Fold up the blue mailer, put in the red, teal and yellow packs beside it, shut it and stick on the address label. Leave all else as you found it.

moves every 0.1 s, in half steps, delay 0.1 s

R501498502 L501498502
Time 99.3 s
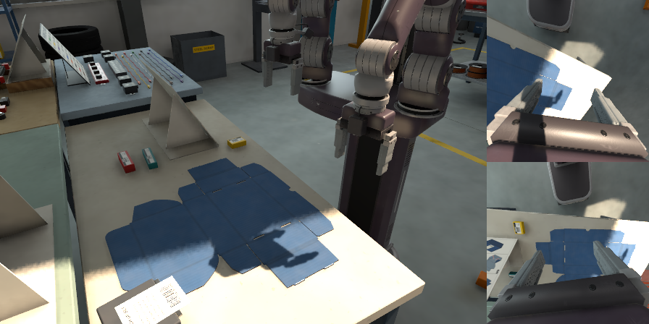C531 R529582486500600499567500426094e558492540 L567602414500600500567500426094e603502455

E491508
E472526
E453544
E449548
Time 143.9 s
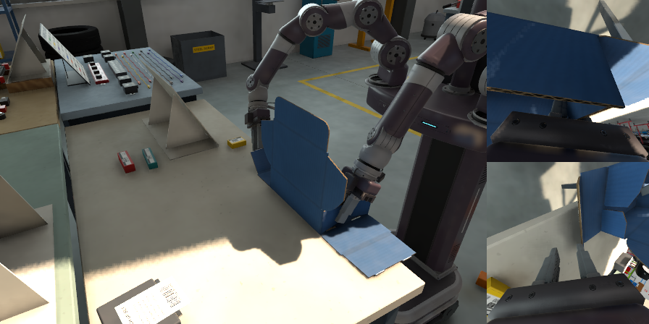C531 R513642507499578438538443427034e559545543 L560648420454585475545499411010e625542446

R514464476503494495500
R513476484
R508492493
R504498497501500498500
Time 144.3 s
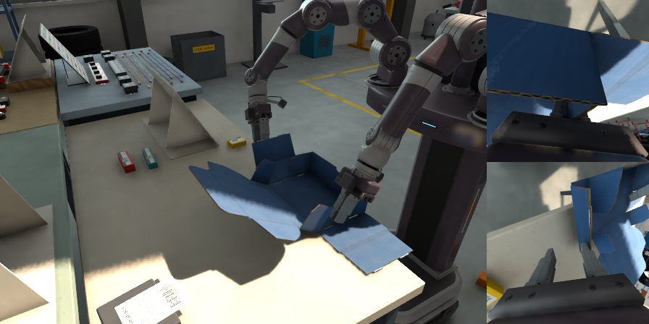C531 R515636504504580440538443428049e561540540 L560649420454585474546498411008e624542446

hold
hold
R502468523509490509491
R501440538521482515500
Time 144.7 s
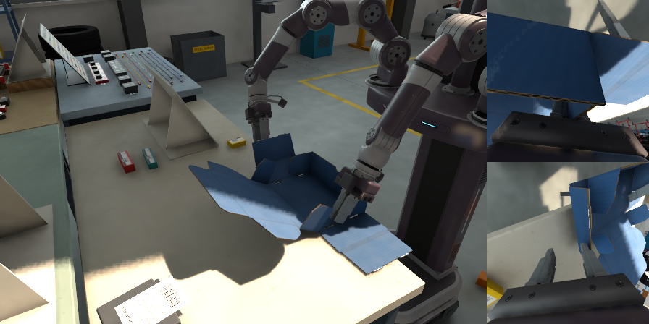C531 R515636503505580440538443427049e561540540 L559649420454585474546498411008e624542446

R503444504530484515500
R506466452536492509500
R508484417538498506500
R509492403536502505500
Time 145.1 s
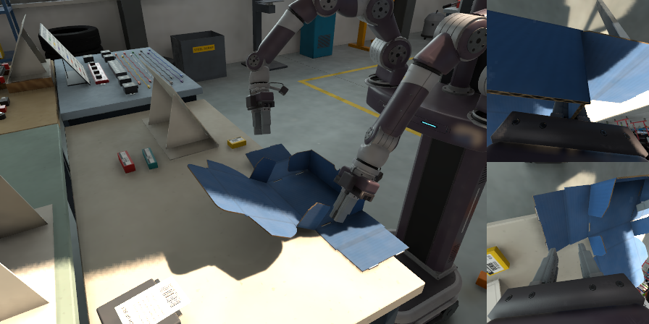C531 R516626503502590457549462422040e567529534 L559648421455585473547496412007e623542446

R512494401534504504500
R511496403533504506500
R509500406531504505500
R510510413530504502496
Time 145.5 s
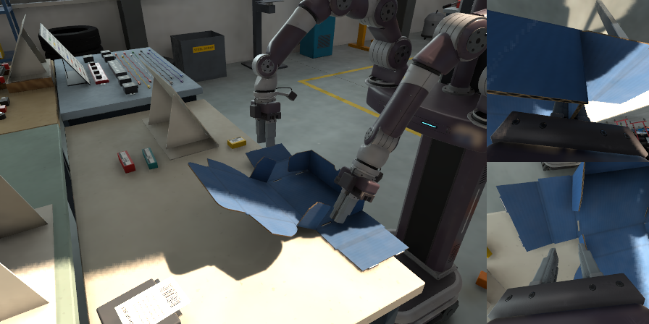C531 R518625482499598482549485414040e570528516 L560649420455585473547496412007e623542446

R508532439523502498500
R503552468513502496500
R501562489507500495500
R503560499503500495500
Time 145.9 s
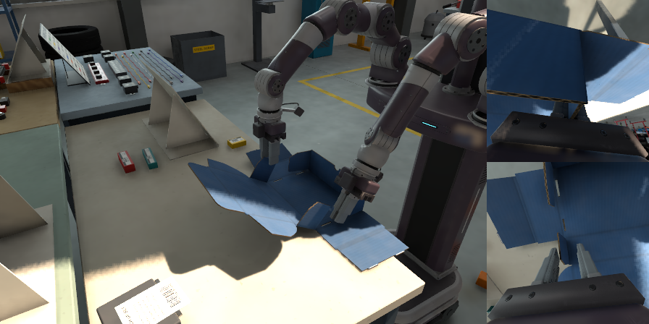C531 R519631468500600500547500412036e568539502 L560649420456585473547496412007e623542446

R504538502
hold
R510532507
hold
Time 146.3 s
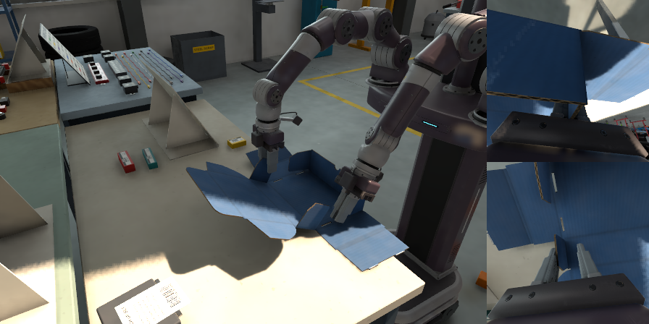C531 R518636467499600502547502412037e567544500 L560648420455585472547496412007e623542446

hold
hold
R512518511500500491513
R511510514
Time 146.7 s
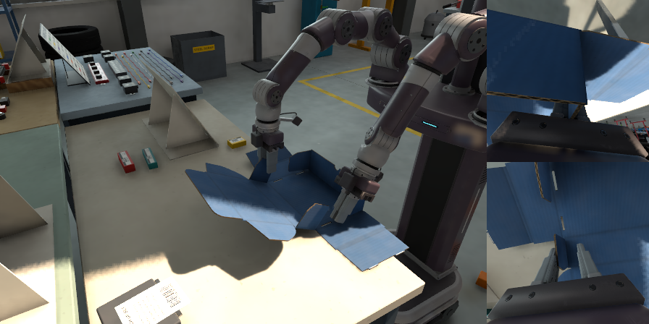C531 R517636467499600502547502412037e567544500 L560649420455585472547496412007e623542446

R502506514498504495500
R502500514
R504508509498504499500
R503510504
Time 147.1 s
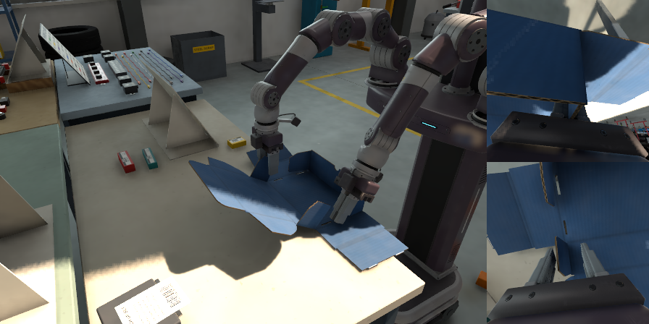C531 R518638470503600502546501411050e566544502 L560649420455585473547496412007e623542446

R502508501
hold
L502500501499500502500
hold
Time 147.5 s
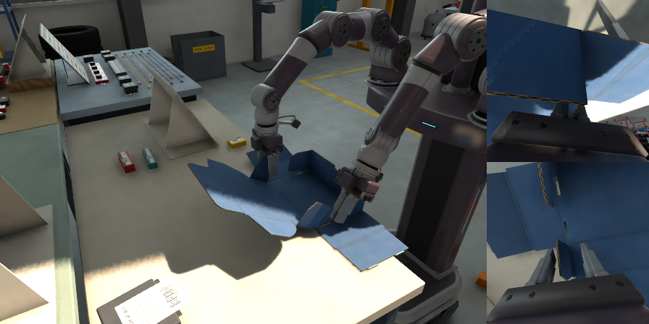C531 R519640470503600502545500411050e566545502 L560649420455585473547496412007e623542446

hold
hold
hold
R501498503
R503498504
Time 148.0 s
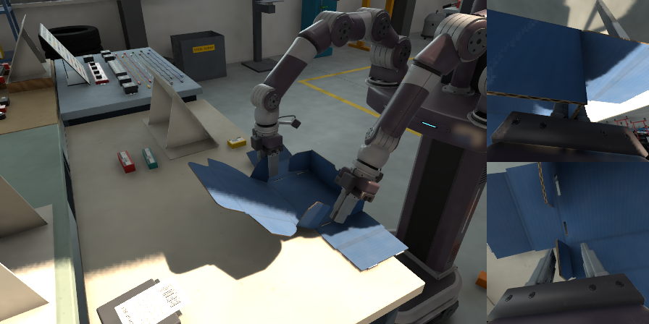C531 R519640470503600502545500411050e566545502 L560649420455585473546496412007e624542447

hold
hold
hold
R503498504500500500475
R504498504500500500460
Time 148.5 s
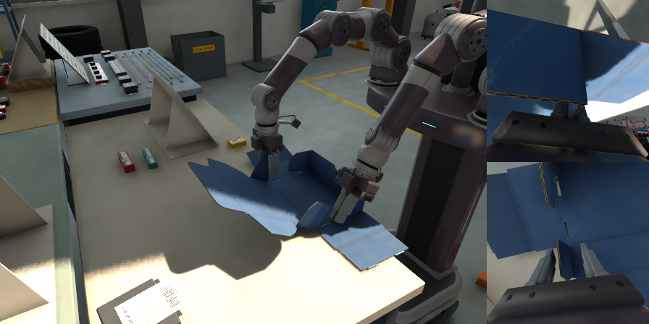C531 R519640471503600502545500411050e566545502 L560649420455585473546496412007e624542447

R503498504500500500460
R502498501500500500489
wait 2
R502498501
L500500500
R499498497498500504500 L495500497
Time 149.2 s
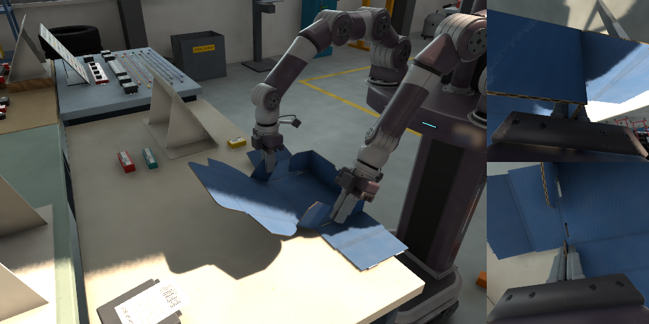C531 R519640471503600501545500411006e566545502 L560649420455585472547496412007e624542447

R496498496496500507500 L489498495
R496500496495500511500 L486498493
R496500498494500512500 L486498493499500502529
R502498501493500514500
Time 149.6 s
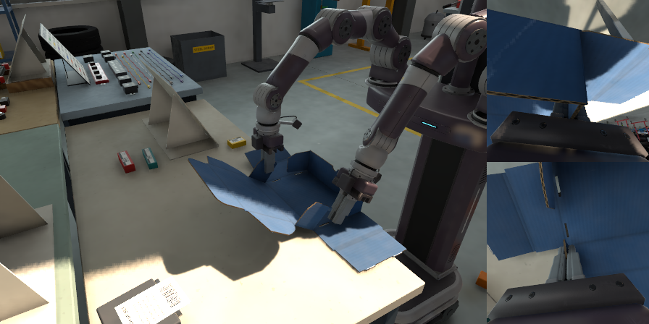C531 R518640470498600499545500410006e567543502 L558649419455585473546496411007e622542446

R507498504491500518500
R512500506489500521500e519464507 L502500510503502504500
R514500507488500523500 L504498515506504505500
R516502508488500523500 L503498513
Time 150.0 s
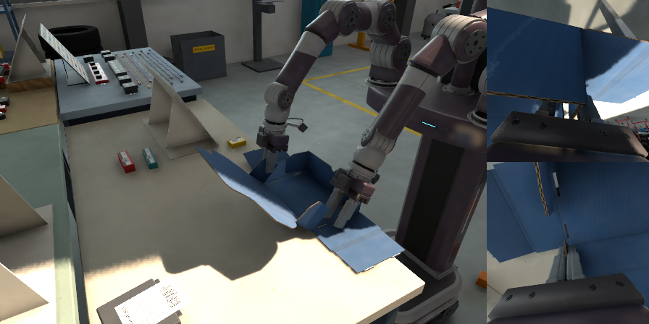C531 R519640471484598492544500410006e571537504 L556649419454585474546497411036e622543445

R516506508490500520500 L502500505
R518508509493500514500
R521512511496500507500
R522514509500498504500
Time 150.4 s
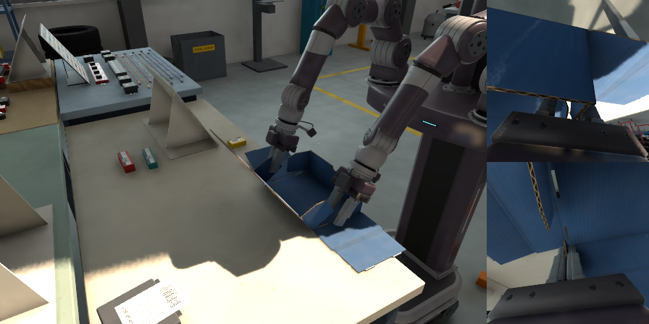C531 R522641472470594485544500410006e575533506 L557649421453585476545500410036e623543446

R524520510501498503500
R521524511500500500500
R521528511501500498500
R520528510503500499500
